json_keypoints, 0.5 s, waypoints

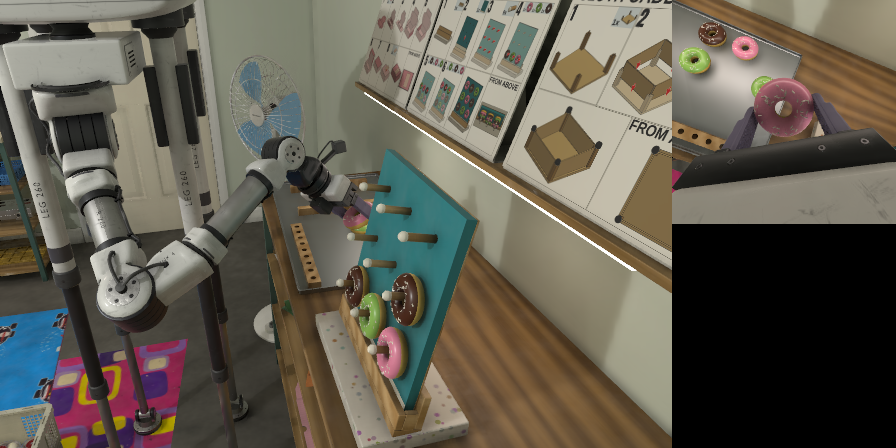R 307 522 983, -18 68 -71, 81 52 29, 74. Base. Camera 1241 321 1430, -89 15 -44, 17 98 -2
{"arm": {"points": [328.3, 440.8, 1068.1, 268.9, 497.9, 969.0, 344.9, 546.4, 996.1]}, "base": [0.0, 0.0, 0.000]}

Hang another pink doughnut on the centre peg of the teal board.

{"arm": {"points": [489.2, 304.1, 1085.2, 426.7, 397.4, 1022.6, 498.6, 431.4, 1069.9]}}
